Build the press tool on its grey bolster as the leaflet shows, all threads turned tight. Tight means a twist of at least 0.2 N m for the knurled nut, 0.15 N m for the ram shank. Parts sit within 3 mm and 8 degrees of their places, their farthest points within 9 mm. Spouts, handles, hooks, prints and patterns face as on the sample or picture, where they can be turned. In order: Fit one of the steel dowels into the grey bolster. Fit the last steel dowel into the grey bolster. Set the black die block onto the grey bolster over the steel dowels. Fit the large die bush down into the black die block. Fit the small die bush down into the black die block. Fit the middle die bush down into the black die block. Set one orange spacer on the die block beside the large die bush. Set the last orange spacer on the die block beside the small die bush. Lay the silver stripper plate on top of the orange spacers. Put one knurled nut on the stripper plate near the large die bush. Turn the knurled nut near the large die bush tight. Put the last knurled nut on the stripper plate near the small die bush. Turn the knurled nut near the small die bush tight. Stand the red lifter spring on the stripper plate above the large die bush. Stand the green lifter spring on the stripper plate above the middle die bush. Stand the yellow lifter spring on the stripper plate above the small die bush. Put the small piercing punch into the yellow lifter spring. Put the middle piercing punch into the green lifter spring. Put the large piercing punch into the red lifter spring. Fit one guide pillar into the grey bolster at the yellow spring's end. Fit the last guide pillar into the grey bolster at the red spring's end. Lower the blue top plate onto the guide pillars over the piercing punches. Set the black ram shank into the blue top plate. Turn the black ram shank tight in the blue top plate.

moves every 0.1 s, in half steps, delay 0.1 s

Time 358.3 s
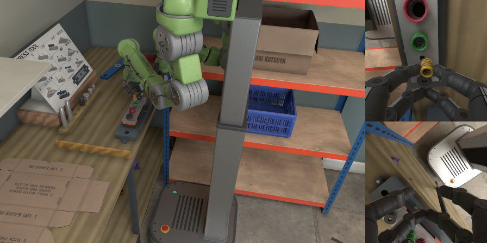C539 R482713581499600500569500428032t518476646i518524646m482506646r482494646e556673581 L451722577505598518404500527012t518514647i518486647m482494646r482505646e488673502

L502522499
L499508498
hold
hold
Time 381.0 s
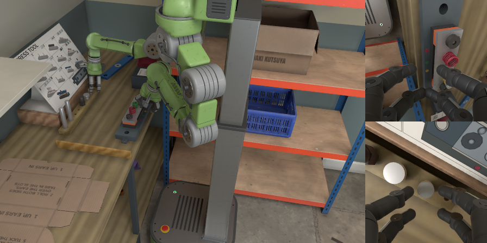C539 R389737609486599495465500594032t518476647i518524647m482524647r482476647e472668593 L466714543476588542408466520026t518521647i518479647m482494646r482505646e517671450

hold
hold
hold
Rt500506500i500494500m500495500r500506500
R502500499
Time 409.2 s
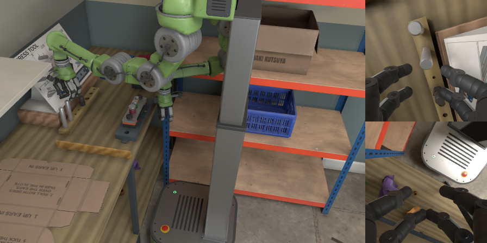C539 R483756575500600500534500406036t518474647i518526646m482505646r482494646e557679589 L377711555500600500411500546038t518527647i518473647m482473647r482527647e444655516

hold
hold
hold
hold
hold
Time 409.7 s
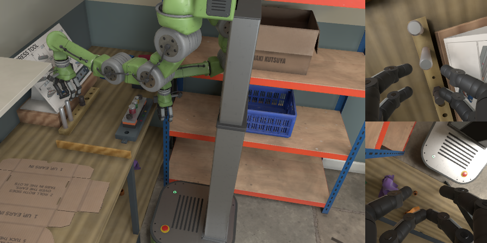C539 R482756575500600500534500406036t518474647i518526646m482505646r482494646e557679589 L377711555499600500411500546038t518527647i518473647m482473647r482527647e444655516

hold
L504496498
hold
L501498497
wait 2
L501514497t500497500i500504500m500503500r500497500
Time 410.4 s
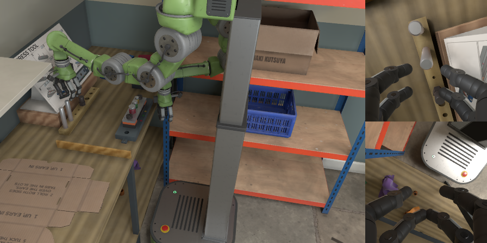C539 R482756575500600500534500406036t518474647i518526646m482505646r482494646e557679589 L377711554499600500411500546038t518527647i518473647m482473647r482527647e444655516

L501528497t500495500i500506500m500505500r500495500
L501532497t500495500m500505500r500495500
L501526497t500495500i500506500m500505500r500495500
L503516496t500495500i500506500m500505500r500495500
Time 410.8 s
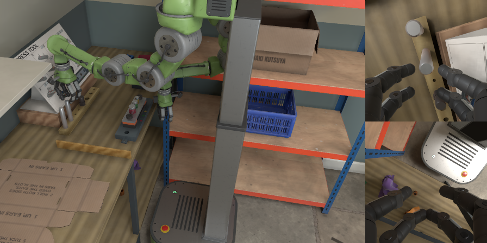C539 R482756575500600500534500406036t518474647i518526646m482505646r482494646e557679589 L377716554500600500411500546029t518523647i518478647m482477647r482523647e444657516

Lt500495500i500506500m500505500r500495500
R502500499 L502500499t500495500i500506500m500505500r500495500
Lt500495500i500503500m500505500r500494500
Lt500500499i500501499m500505500r500494500
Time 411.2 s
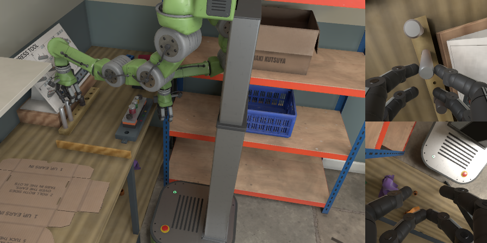C539 R482756575500600500534500406036t518474647i518526646m482505646r482494646e557679589 L377718554499600500411500546018t518517647i518483647m482482647r482517647e444658516

Lm500505500r500494500
Lm500505500r500494500
Lm500505500r500494500
Lt500500501m500505500r500494500
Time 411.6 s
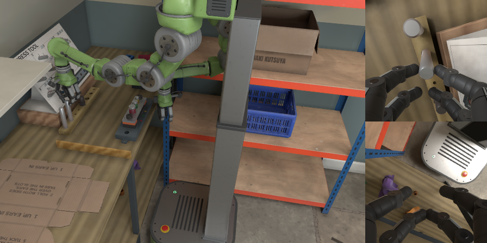C539 R482756575500600500534500406036t518474647i518526646m482505646r482494646e557679589 L377718554500600500411500546019t518518646i518483647m482488647r482511647e444658516

Lm500505500
Lt500499500i500502499m500502499r500498499
Lt500493497i500511496m500509495r500490495
Lt500487494i500519492m500517490r500482490
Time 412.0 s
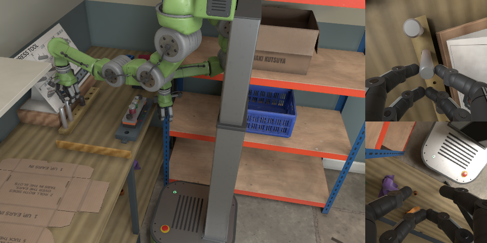C539 R482756575500600500534500406036t518474647i518526646m482505646r482494646e557679589 L377718554499600500411500546019t518518647i518483647m482492647r482506647e444658516

Lt500484493i500523489m500522488r500478487
Li500522490m500521489
Li500522490
hold
hold
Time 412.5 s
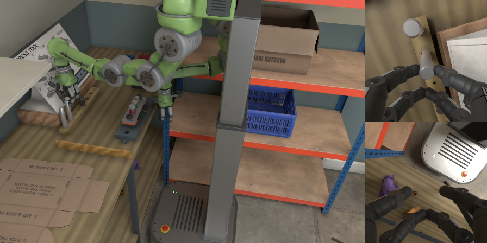C539 R482756575500600500534500406036t518474647i518526646m482505646r482494646e557679589 L377718554500600500411500546015t518516646i518486646m482494645r482504646e444658516

L501486497
L501474497
L502468499
L504468498
L504478498
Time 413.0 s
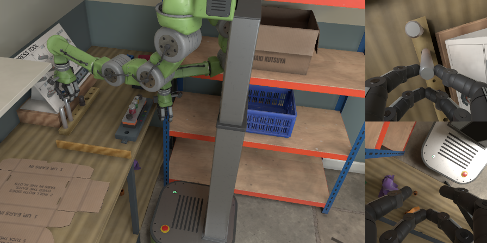C539 R482756575500600500534500406036t518474647i518526646m482505646r482494646e557679589 L377714554499600500411500546015t518516646i518486646m482494645r482504646e444656516

hold
hold
hold
L517494507
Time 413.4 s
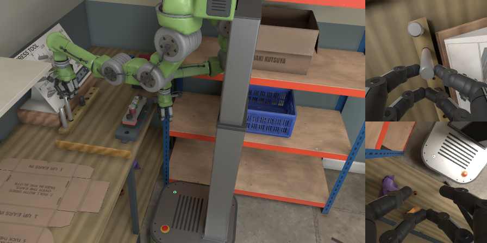C539 R482756575500600500534500406036t518474647i518526646m482505646r482494646e557679589 L377712554500600500411500546015t518516646i518486646m482494645r482504646e444656516

L536488518
L560480531500498500500
L578476542
L591474549500496500500
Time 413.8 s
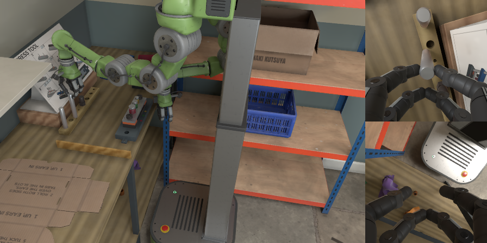C539 R482756575500600500534500406036t518474647i518526646m482505646r482494646e557679589 L386710559499600500411499546015t518516646i518486646m482494645r482504646e451658517

L595472554
L595470554499496498500
L595470554499496498500
L598472554500496500500
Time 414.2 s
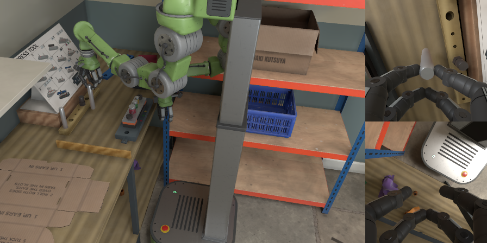C539 R482756575500600500534500406036t518474647i518526646m482505646r482494646e557679589 L403705569499600500410499544015t518516646i518486646m482494645r482504646e460660519

L598472554
L597472553500496500500
Re500502500 L597470553e538484519
Re500504500 L598472554501496497500e538476519
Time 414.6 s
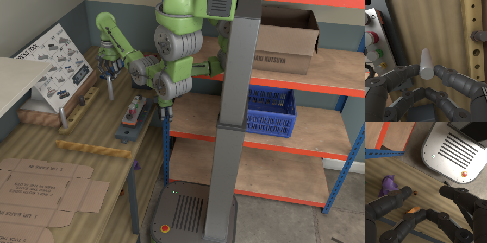C539 R482756575500600500534500406036t518474647i518526646m482505646r482494646e557679589 L424699581498600500409498541015t518516646i518486646m482494645r482504646e469659523

Re500504500 L597472553e537470520
L596476551500496500500e534478524
Re500502500 L591484549500496500500e534482524
L573514540e528498515
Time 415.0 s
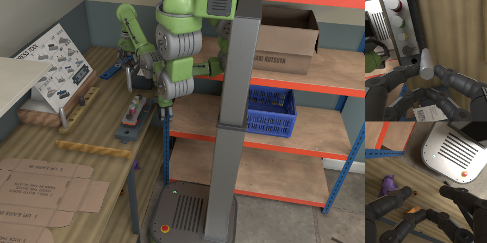C539 R482756575500600500534500406036t518474647i518526646m482505646r482494646e557679589 L444694593499600500408499539015t518516646i518486646m482494645r482504646e478655527

Re502496499 L551544526
L526562512
L510562502
L503556496502498499500
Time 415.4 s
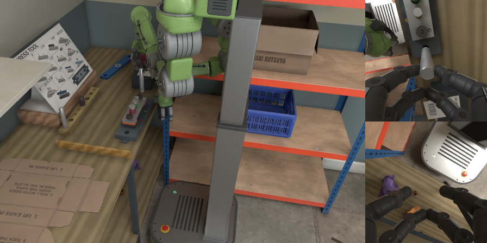C539 R483756575500600500534500406036t518474647i518526646m482505646r482494646e557679589 L456702600499600500407499538015t518516646i518486646m482494645r482504646e482657530

L501540497
L499520498
hold
L502498499
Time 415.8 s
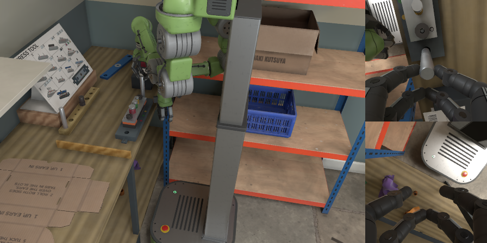C539 R482756575500600500534500406036t518474647i518526646m482505646r482494646e557679589 L456711600499600500407499537015t518516646i518486646m482494645r482504646e483663528

hold
hold
hold
hold
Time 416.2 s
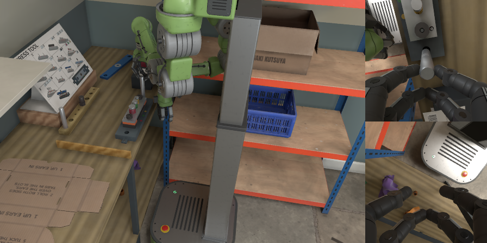C539 R482756575500600500534500406036t518474647i518526646m482505646r482494646e557679589 L456711600499600501407499537015t518516646i518486646m482494645r482504646e483663528

hold
L500500496501500502500
L499504494503500501500
L500504496
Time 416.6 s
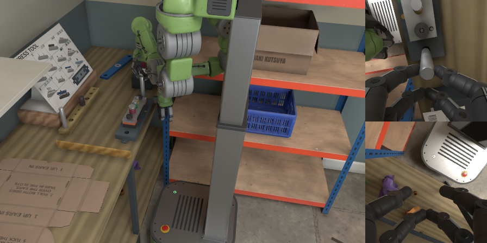C539 R482756575500600500534500406036t518474647i518526646m482505646r482494646e557679589 L456712600499600501407499537015t518516646i518486646m482494645r482504646e483663528

L501504497
L501502497
L501504497
L501504497
